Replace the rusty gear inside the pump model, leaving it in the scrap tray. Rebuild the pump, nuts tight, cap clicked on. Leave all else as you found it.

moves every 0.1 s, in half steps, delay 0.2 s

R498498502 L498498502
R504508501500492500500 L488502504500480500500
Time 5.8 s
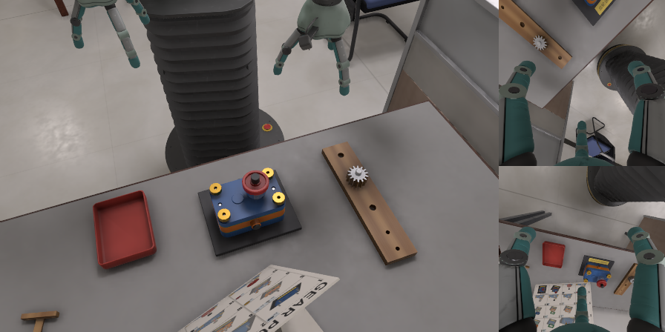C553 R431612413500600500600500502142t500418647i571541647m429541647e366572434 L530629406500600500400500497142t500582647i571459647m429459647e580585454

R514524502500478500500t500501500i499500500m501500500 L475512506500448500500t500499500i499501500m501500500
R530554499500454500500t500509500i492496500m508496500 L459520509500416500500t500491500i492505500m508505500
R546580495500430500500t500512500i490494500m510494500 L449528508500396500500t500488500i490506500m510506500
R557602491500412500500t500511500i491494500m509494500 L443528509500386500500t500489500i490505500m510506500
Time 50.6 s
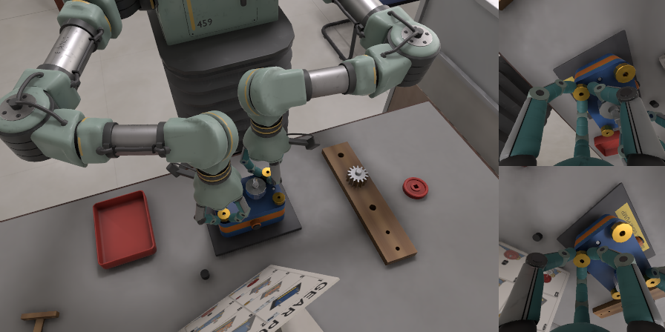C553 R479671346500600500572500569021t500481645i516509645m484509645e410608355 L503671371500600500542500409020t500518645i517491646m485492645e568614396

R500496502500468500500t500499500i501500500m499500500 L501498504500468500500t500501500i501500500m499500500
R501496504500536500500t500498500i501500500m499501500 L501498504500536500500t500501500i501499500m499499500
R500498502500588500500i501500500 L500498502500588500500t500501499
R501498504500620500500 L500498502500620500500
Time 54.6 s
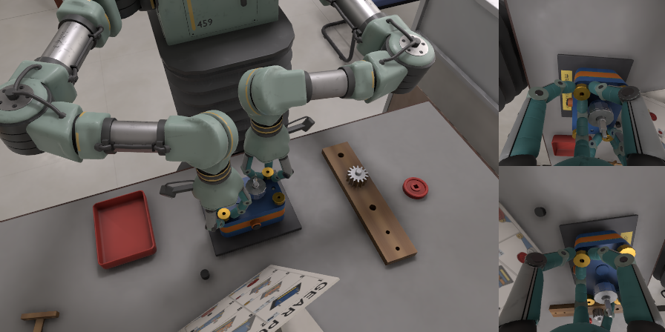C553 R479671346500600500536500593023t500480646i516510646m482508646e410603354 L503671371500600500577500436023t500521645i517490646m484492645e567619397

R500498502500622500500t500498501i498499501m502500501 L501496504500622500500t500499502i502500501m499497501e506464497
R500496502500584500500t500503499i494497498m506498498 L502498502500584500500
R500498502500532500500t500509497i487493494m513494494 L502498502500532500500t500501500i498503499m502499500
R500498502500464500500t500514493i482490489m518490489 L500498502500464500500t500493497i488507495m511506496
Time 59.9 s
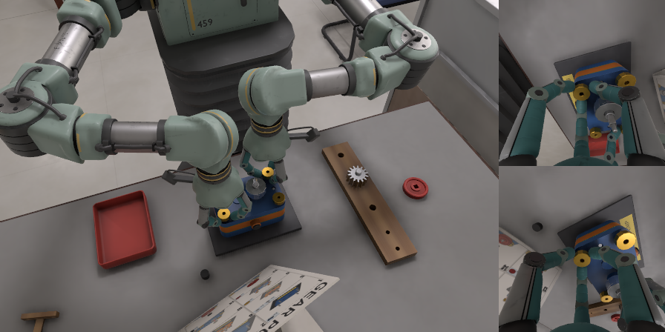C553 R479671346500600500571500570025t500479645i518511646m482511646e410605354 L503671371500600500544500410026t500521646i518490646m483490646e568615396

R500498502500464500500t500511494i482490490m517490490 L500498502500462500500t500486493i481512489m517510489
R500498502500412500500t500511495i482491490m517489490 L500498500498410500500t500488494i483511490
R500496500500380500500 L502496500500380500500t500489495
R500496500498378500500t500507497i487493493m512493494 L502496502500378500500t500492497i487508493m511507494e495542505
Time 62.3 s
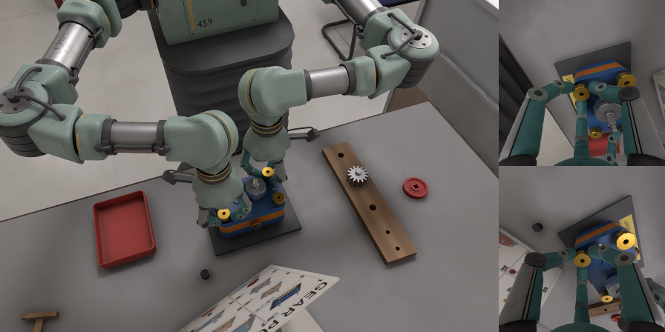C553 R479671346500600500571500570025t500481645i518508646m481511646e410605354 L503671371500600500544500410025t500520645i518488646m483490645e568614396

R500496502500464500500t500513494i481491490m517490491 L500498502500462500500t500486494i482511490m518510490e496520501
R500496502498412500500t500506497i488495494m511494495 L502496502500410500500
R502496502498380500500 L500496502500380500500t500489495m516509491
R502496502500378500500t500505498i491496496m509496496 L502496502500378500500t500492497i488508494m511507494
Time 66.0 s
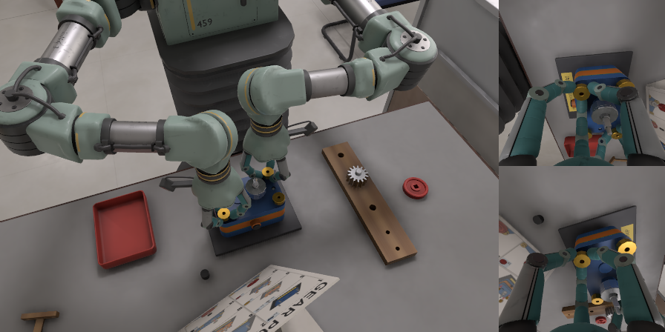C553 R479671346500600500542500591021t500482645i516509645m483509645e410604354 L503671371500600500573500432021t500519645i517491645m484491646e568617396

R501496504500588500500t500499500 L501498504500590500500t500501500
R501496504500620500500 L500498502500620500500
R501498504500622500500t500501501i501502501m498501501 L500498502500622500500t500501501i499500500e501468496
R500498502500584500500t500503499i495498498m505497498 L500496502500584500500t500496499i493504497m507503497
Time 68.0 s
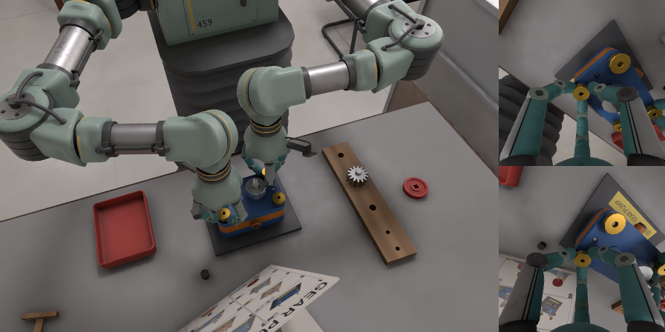C553 R479671346500600500590500543021t500482645i516509645m483509645e409607354 L503671371500600500512500401021t500518645i517490646m484492645e568610395

R500496502500378500500t500505498i493496497m508497497 L500496502500378500500t500493497i489506495m511505495
R501496504500416500500t500502499i498498499m503499499 L501496504500416500500t500498499i496502498m504502498
R501496504500468500500t500499500i501500500m499500500 L501496504500468500500t500501500i500499500m499500500
R501498504500536500500t500499500i501500500m499501500 L501498504500536500500t500502500i501499500m498499500e500498500
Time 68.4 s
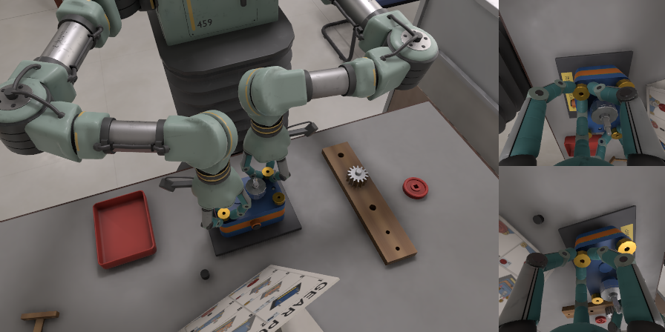C553 R479671346500600500541500591021t500482645i516509646m483508645e410603354 L503671371500600500573500432020t500518645i517491645m485492645e568616396

R500498502500588500500 L501498504500588500500
R500498502500620500500 L501498504500620500500
R500496502500622500500t500498501i501502501m502500501 L500496502498622500500t500498501i498501501m500498501
R500498502500584502500t500502500i496499499m503499500 L500496502498584500500t500499500i497502499m504501499
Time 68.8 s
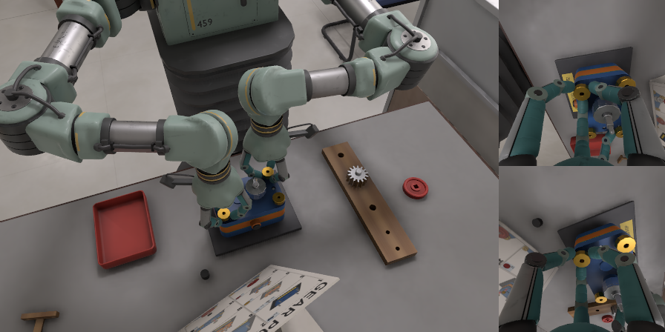C553 R479671346501600500563500577025t500480646i518509646m481510646e410603354 L503671371500600500553500415025t500521645i518489646m482491646e568616396

R500498502500532502500t500508497i489494495m510495496 L500498502500532500500t500493497i490506495m511505495
R500498502498464500500t500514493i482490490m517491490 L500498502500464500500t500488494i484510491m517509491
R500496502498412500500t500511495i485491492m514492492 L502498502500410500500t500492496i489507494m511506494
R500496502500380500500 L502496502500380500500t500493497i490506495m510505495
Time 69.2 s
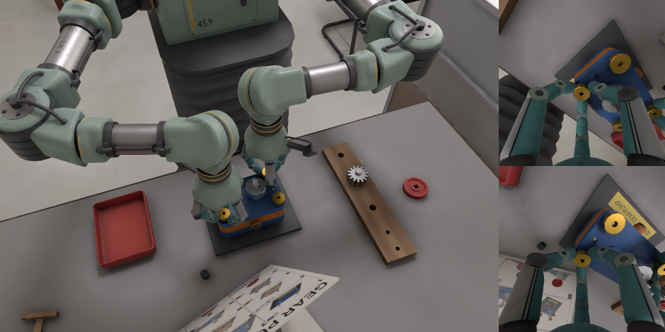C553 R479671346500600500590500543021t500481646i516509646m483509646e410607354 L503671371500600500512500401021t500519645i516490645m484492645e568611396

R501496504500378500500t500506498i492494496m509497496 L502496502500378500500t500495498i492504496m507504496
R500496502500416500500t500502499i497498499m503499499 L500496502500416500500t500498499i497502499m503501499
R501496504500468500500t500499500i501500500m500501500 L501496504500468500500t500501500i501500500m499500500
R501496504500536500500t500499500i502501500m499501500 L501496504500536500500t500501500i501500500m499500500e502494500
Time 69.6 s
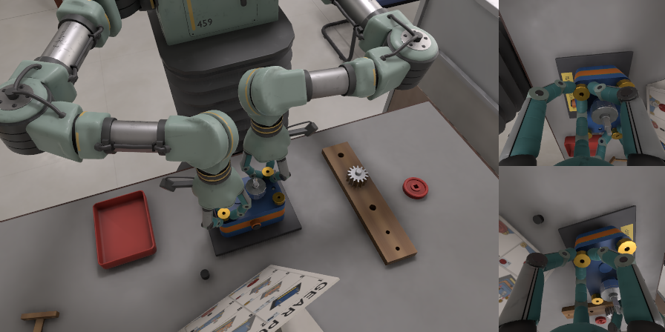C553 R479671346500600500541500591021t500482646i515510645m483508645e410603354 L503671371500600500573500432021t500519645i517490645m485491645e568616396

R501496504500588500500 L501498504500588500500
R500498502500620500500 L500498502500620500500
R500498502500622500500t500498501i498498501m503500501 L500498502498622500500t500499501i501499501m499498501
R500498502500584500500t500503499i495496498m506498498 L500496502498584500500t500498499i495503498m505502498
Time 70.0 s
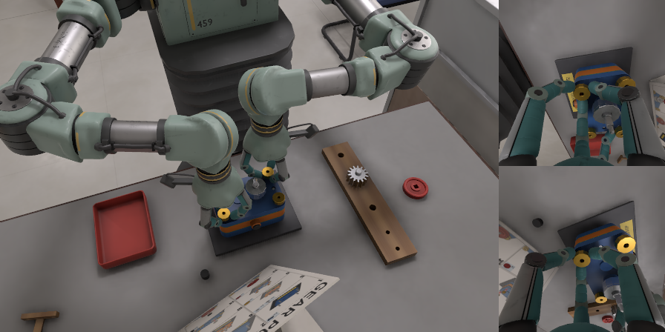C553 R479671346500600500563500577025t500480646i518511646m481509646e410603354 L503671371500600500553500415024t500520645i518490646m482491646e568616396

R500496502500532500500t500509496i488493494m513494494 L500498502500532500500t500492496i487507494m512506494
R500498502500464500500t500512495i486492492m515492492 L500498502500464500500t500487494i482510490m518510490
R500496502500412500500t500508496i489494494m511494494 L500496502500412500500t500493497i489506495m511506495
R500496502498380500500 L500496502500380500500e497544505
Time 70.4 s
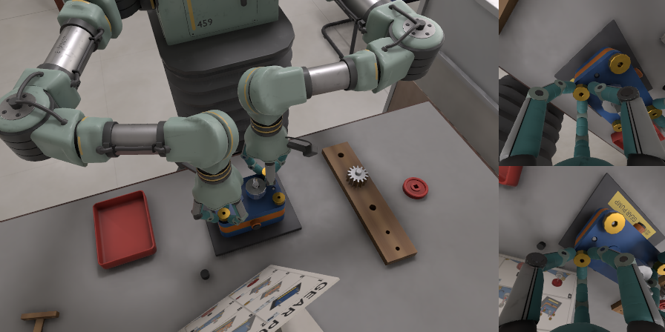C553 R479671346500600500590500543021t500481645i516509645m484509645e410607354 L503671371500600500512500401021t500519645i517491645m484492645e568610396

R500496502498378500500t500506498i492495496m509496496 L501496504500378500500t500495498i492504496m508504496
R500496502500416500500t500502500i497498499m503498499 L501496504500416500500t500498500i497502499m503501499
R498496502500468500500t500499500i501500500m499500500 L501496504500468500500t500501500i500499500m499500500
R498496502500536500500t500498500i501501500m499501500 L500498502500536500500i501499500
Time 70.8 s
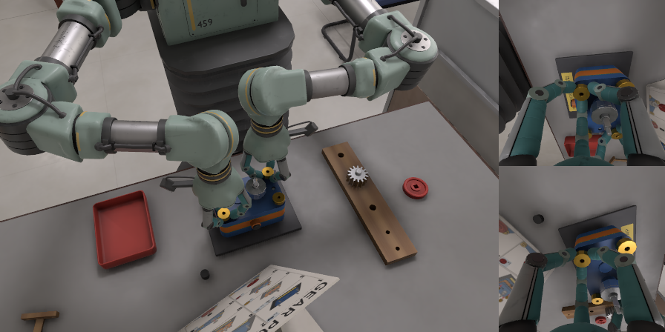C553 R479671346500600500541500591021t500482645i516510645m483509645e410603354 L503671371500600500573500432021t500519645i517491646m485492645e568617396

R499496504500588500500 L500498502500588500500m500500499
R501498504500620500500 L500498502500620500500
R500498502500622500500t500502501i499499501m502499501 L501496504500622500500t500499501i501499501m499498501
R500498502500584500500t500503499i495497498m505497498 L500496502498584500500i497502499m503500500
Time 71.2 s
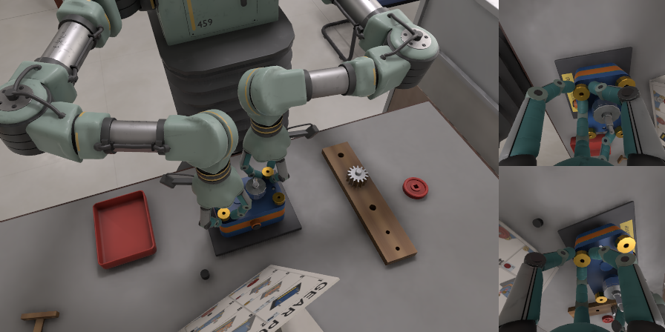C553 R479670346500600500563500577025t500480646i517511646m482510646e410603354 L503671371500600500553500415024t500520645i518489646m482492645e568616396

R500498502500532500500t500508496i488492494m512492494 L500496502498532500500t500494497i489506495m510505496
R500498502500464500500t500510495i485491492m515491492 L501498504500464500500t500488494i483510491m517509491
R500496502498412500500 L500498502500410500500t500488494i483510491m517509491e499538504
R500496502498380500500m515493492 L500498502500380500500t500489495
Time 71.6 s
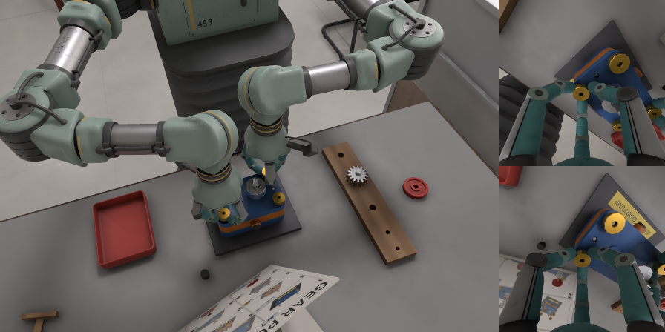C553 R479671346500600500590500543021t500482645i516509645m483510646e409608355 L503670371500600500512499401021t500519645i517490645m484491645e568610395

R500496502498378500500t500510496i485491492m516492492 L500496502500378500500m515508491
R500496502500416500500t500511495i484490491m517492491 L501496504500416500500
R498496502500460500500 L501496504500458500500
Lt500492496i487507493m513506493
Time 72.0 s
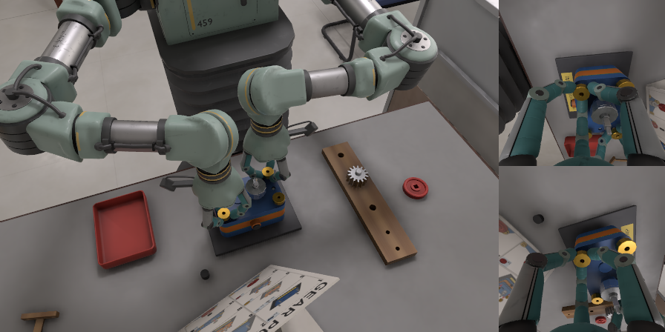C553 R479671346500600500541500591020t500482645i515509645m483509646e410603354 L503671371500600500573500432020t500518645i517491645m485492645e568616396

Lt500493497i489506495m510505495
Lt500491496i487506493m512506493
Rt500508496i488493493m513494493 Lt500492497i489505495m510505495
R500494502t500503499i496497498m505498498 Lt500497499i496502498m504502498
R500492502500508500500t500499500i501500500m499500500 L500494502500508500500t500501500i501500500m499500500
R500494502500546500500t500498500i502501500m499501500 L500494502500546500500t500501500i501499500m499499500
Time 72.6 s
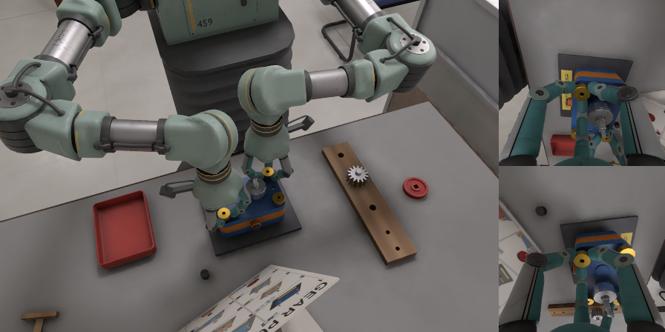C553 R479671346500600500533500594021t500482645i515510645m483509646e410602354 L503670371500600500580500439021t500519645i516491645m485492645e567618396

R501496504500590500500 L500496502500590500500i501500500
R501498504500620500500 L500498502500620500500
R501498504500620500500t500497501i498499501m502499501 L500498502500622500500t500498501i502499501m499498501
R500498502500584500500t500502499i495497498m505497498 L502498502500584502500t500499500i497502499m503501499
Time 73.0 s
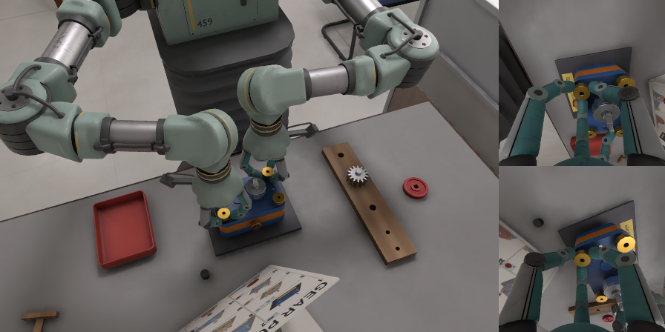C553 R479670346500600500564500577025t500480645i518511646m482510646e410603354 L503670371501600500553500415025t500520646i518490646m483491646e568615396

R500498502500532500500t500508497i488493494m512493494 L500498502500532502500t500493497i489506495m510505496
R500498502500464500500t500514494i483490490m518489489 L501498504500462500500t500488494i482510491m517509491e500520502
R498496502500410500500t500510496i486492493m515491492 L500496502500410500500t500490495i486508493m514508492
R498492502500380500500t500506497i491494495m511494494 L501492504500380500500t500493497i489505495m510506495
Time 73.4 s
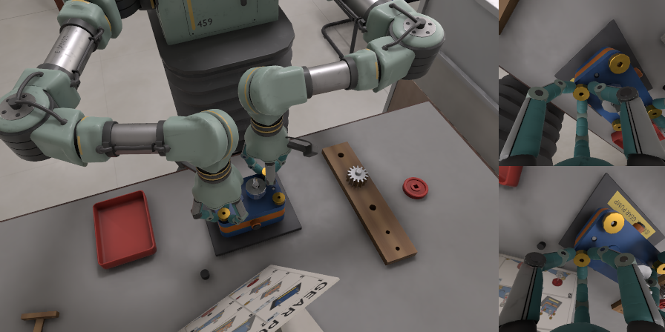C553 R479670346500600500591500542021t500481645i516509645m484510646e410608355 L503670371500600500512500401021t500519645i517491645m484491645e568610396

R500490502498378500500t500508497i489493494m513493493 L500490502500378500500m511506495
R500490502498416500500t500509496i488491493m515492492 L501492504500416500500t500491496i486506493m513507493
Rt500511495i486490491m517491490 L501492504500460500500t500489495i485508492m515508492
R500492502500490500500 Lt500488494i484508491m516508491
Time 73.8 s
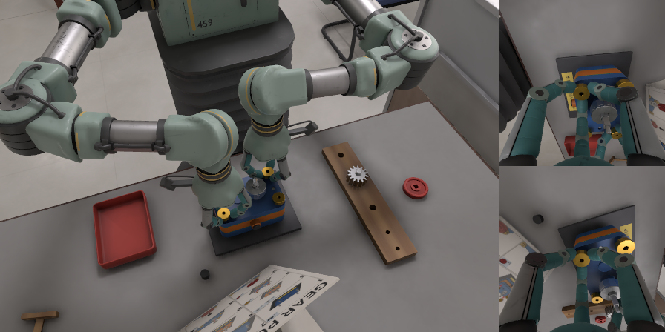C553 R479670346500600500541500591021t500482645i515510645m483510646e410603354 L503670371500600501573500432021t500519645i517491645m484492645e568616396

hold
hold
R500494502t500508496i489492494m513493493 L500494502t500491496i488506494m512507493
R500496502500508500500t500503499i496497498m505498498 L500496502498508498500t500497499i496502498m504502498
R500496502500546500500t500499500i501500500m499500500 L501498504498546498500t500501500i501500500m499500500
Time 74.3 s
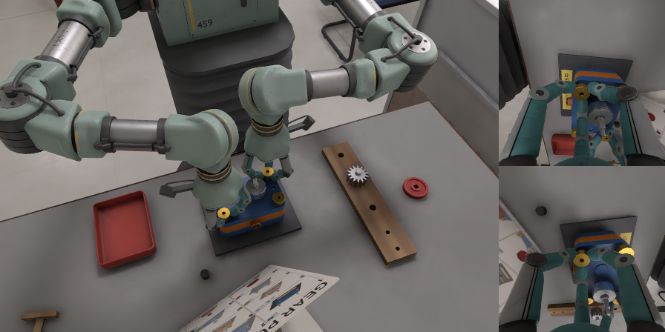C553 R479670346500600500532500595020t500482645i515510645m484510645e410602354 L503670371500600500579500439020t500518645i516491645m485492645e568617396

R500498502500590500500t500499500i501501500m499500500 L501498504500590500500t500502500i501499500m498499500
R500498502500620500500 L500498502502620500500e504470497
R500500502500622500500t500500501i499499500m501499500 L500498502500620500500t500499500i498500500m503499500
R500498502500584500500t500505498i491495496m509495496 L500498502500582500500t500493498i491505496m510504496
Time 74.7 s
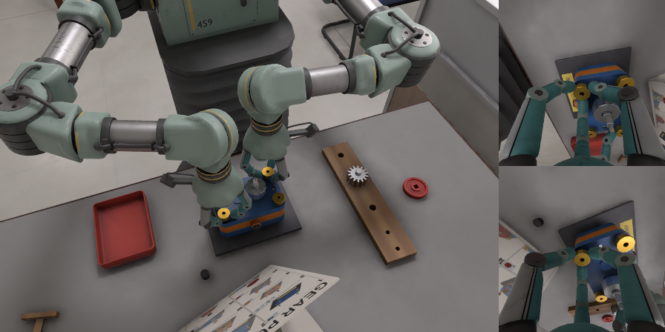C553 R479670346500600500564500577024t500480645i517510646m482511646e410603354 L503670371500600500553500415025t500520646i518490646m482492646e568615396

R500498502500532500500t500511495i484491492m515491492 L500500502500532500500t500488495i484510492m516508492
R498498502500464500500 L500498502500464500500
R498496502498412500500t500507497i489494494m510493494 L500496502500412500500t500492497i489507495m512505495
R498492502498380500500t500507497i489493494m511493494 L500494502500380500500
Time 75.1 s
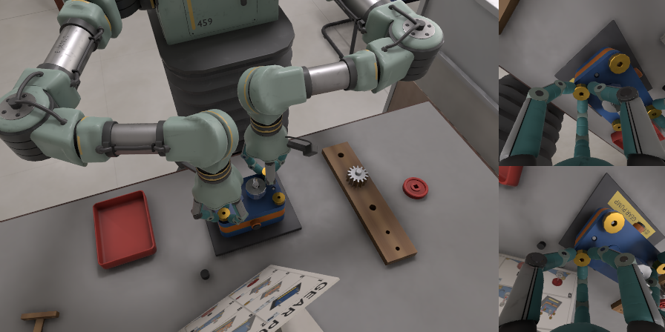C553 R479670346500600500590500543021t500482645i516509645m484510645e410608354 L503670371500600500512500401021t500518645i516490645m484492645e568610396

R500492502498378500500t500509496i487491493m514492493 L500492502500378500500t500491496i488507494m512506494
R500492502500414500500t500510496i486489492m516491492 L500492502500416500500t500490495i486508492m513507492
R500492502500458500500t500511495i485489491m517491491 L501496504500460500500t500488494i484509491m515508491
R500492502500488500500 Li483510490m516509491
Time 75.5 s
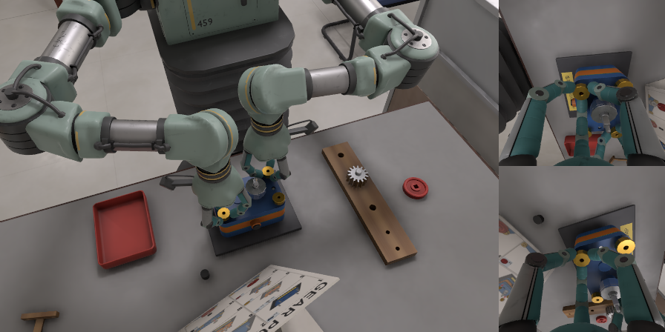C553 R479670346500600500542500591020t500482645i515510645m484509645e410603354 L503670371500600500573500432021t500518645i517490646m485492645e568616396

Lt500493497i489507494m510505495
Ri486489491
Rt500509496i489492493m513493493 L500494502m511504495
R500494502t500503499i496497498m504498498 L500480502
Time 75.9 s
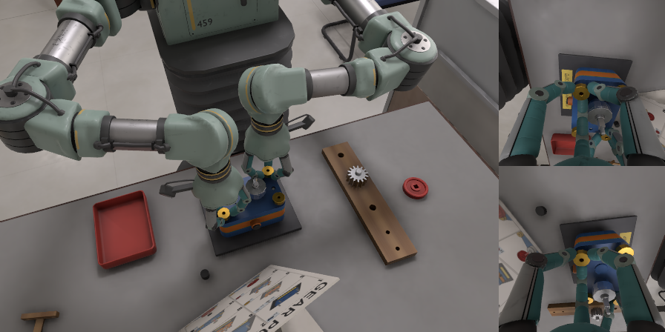C553 R479670346500600500533500595020t500482645i515510645m484509645e410602354 L503670371500600500579500439020t500519645i516490646m485493645e568617396

R500496502500508500500t500499500i500501500m499500500 L498468502
R500498502500546500500t500498500i501501500m499501500 L498472502
R500500502500590500500 L501484504
R498500502500620500500
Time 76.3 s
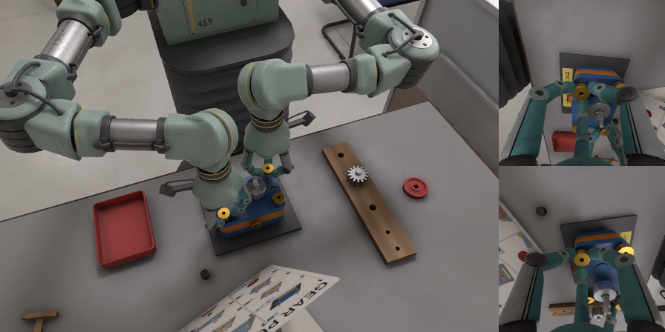C553 R479670346500600500536500593023t500481646i516511646m483510646e410602354 L503666371500600500579500439021t500519645i517490646m485492645e568615396

R498500502500620500500t500498501i502500501m498500501
R500498502500584500500t500503499i495496498m505497498 L500498502
R500498502500532500500t500509497i487492494m512492494
R501496504500464502500t500514494i481489490m518489490
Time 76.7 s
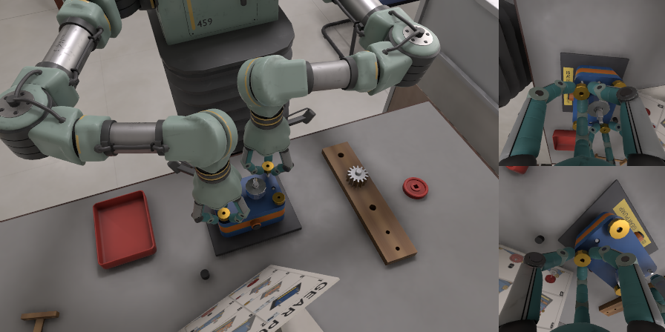C553 R479670346501600500588500548026t500479646i518511646m482511646e409606354 L503665371500600500579500439021t500519645i517490646m485492645e568614396

R500496502498412500500t500511495
R500492502498380500500i484490491
R500492502500378500500i485490491m517492491
R500492502500414500500
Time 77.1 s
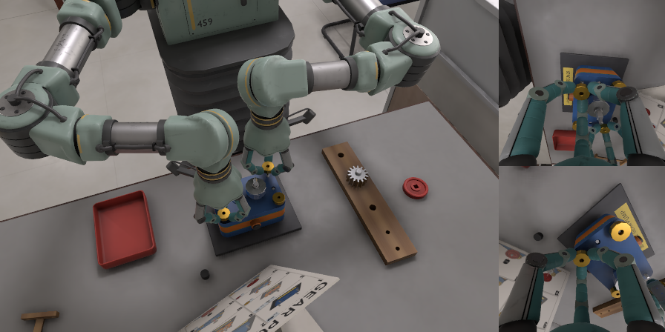C553 R479670346500600500573500569020t500482645i515510645m484509645e410606354 L503665371500600500579500439021t500519645i517490646m485492645e568614396

hold
hold
hold
R500480502
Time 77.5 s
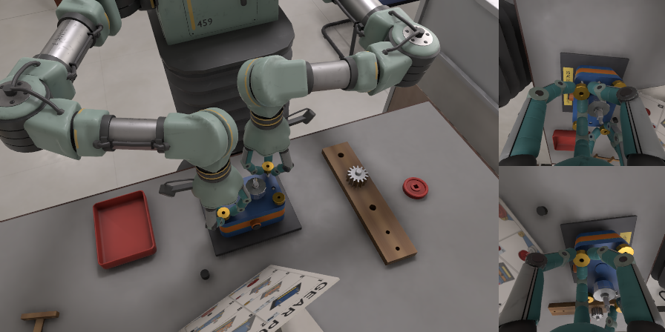C553 R479670346500600500532500595020t500482645i516509645m484509645e410602354 L503665371500600501579500439021t500519645i517490646m485492645e568614396

R500468502
R500468502
hold
hold
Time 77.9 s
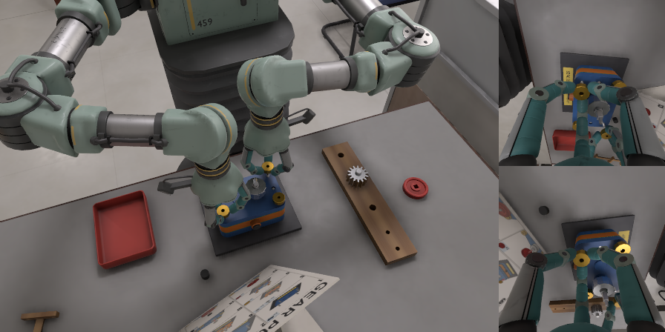C553 R479666346501600500533500594020t500482645i516509645m484509645e410600354 L503665371500600501579500439021t500519645i517490646m485492645e568614396

Lt500492496i489508494m511503495
hold
R498496502500502500500 L500494502
R482490501500514500500e486494502 L500478502
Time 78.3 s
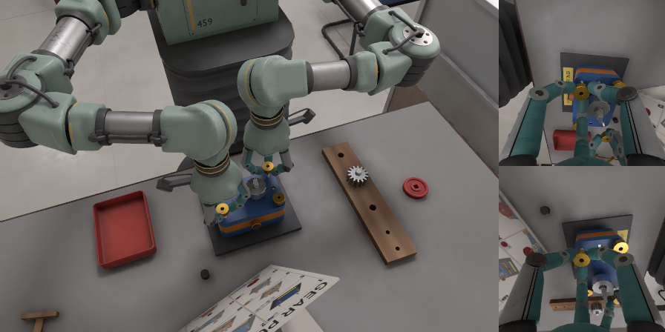C553 R479665346500600500533500594020t500482645i516509645m484509645e410599354 L503665371500600501579500439021t500519645i517490646m485492645e568614396

R461488496500534500500e467494507 L507466505498502500500
R429504489500562500500 L537474516498516500500
R407534487500582502500 L570504531500532500500
R407564487500582502500 L593540537500542500500
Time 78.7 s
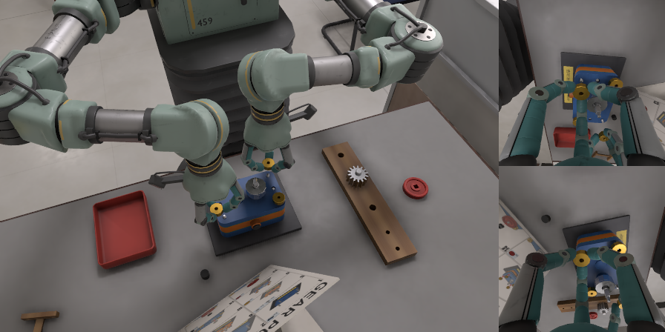C553 R475664345501600500545500589020t500482645i516509645m484509645e407598355 L504662371500600500579500438021t500519645i517491646m485492645e568612396

R425588490500568502500 L598576539500544500500
R453596496500542500500m515491492 L587594536500540500500
R475584498500522500500 L570592529500532500500
R492560501 L546578521500522500500t500490496i486507493m512506494
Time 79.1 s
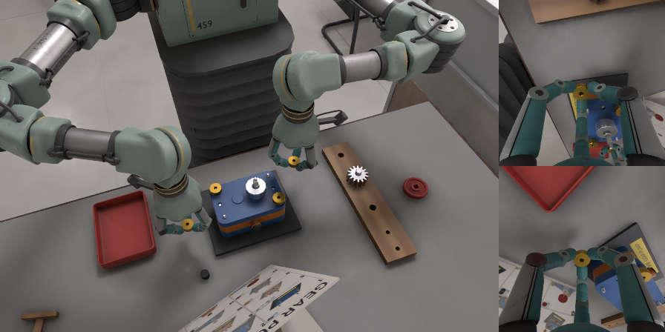C553 R459677342500600500581500558020t500482645i516509645m484509645e393606359 L520671377500600500560500420021t500519645i517491646m485492645e582614404

R496540503 L529566514500512500500t500492496i488506494m510505495
R500524502498500500500 L513548506498506500500t500491496i487507494m511505495
R500518502 L505532503t500492496i489507494m510504495
L500520502t500492497
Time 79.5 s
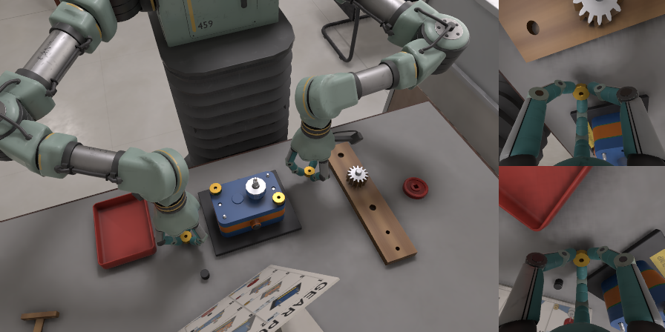C553 R457689342500600500585500553020t500482645i516509645m484509645e391615360 L528686380500600500549500413021t500518645i517490646m485492645e590622413

R500502502t500508496i488493494m512493494 L500514502m511504495
Rt500503499i496497498m504498498 L498508502
Rt500499500i501500500m499500500 Lt500494498i491506496m508503497
Rt500498500i502501500m498501500 Lt500498499i497502499m503501499
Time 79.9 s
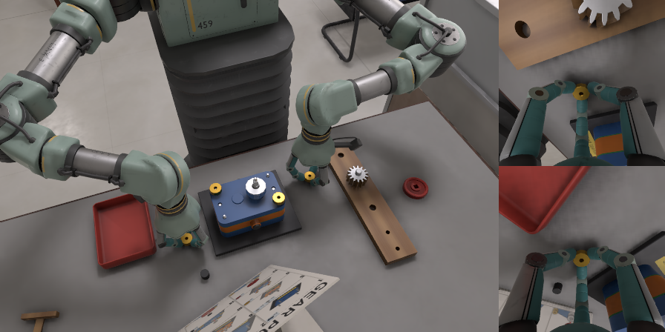C553 R457691342500600500585500553020t500482645i516509646m484509645e391616361 L528690380500600499549499413021t500518645i517490646m485492645e590625414

R500496502t500497500i502502500m497502500 Lt500501500i501500500m499500500
R500484502t500497500i503502500 L500498502t500502500i502499500m498499500
R501464504t500499500i501501500m499501500 L500496502t500503500i502498500m497498500
R503434506500498500500t500499500i502501500m499501500 L500480502t500504500i503498500m497498500
